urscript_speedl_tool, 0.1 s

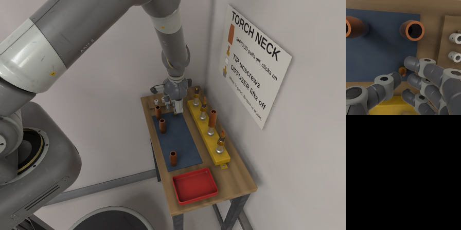R -10 690 699, -3 99 10, -26 -11 96, 8, tips 0 -15 176, 30 10 176, 0 17 178, -30 9 176. Base. Camera 1611, -2 73 69, 100 3 0

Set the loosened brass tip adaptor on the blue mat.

speedl(in_tool([-0.076, 0.031, -0.188, 0.09, 0.01, 0.00]), a=5)
rq_move(208)
set_thumb([0.000, -0.017, 0.000])
set_index([0.000, 0.030, 0.000])
set_middle([0.000, 0.000, 0.000])
set_ring([0.000, 0.031, 0.000])
set_base([0.000, 0.000, 0.00])
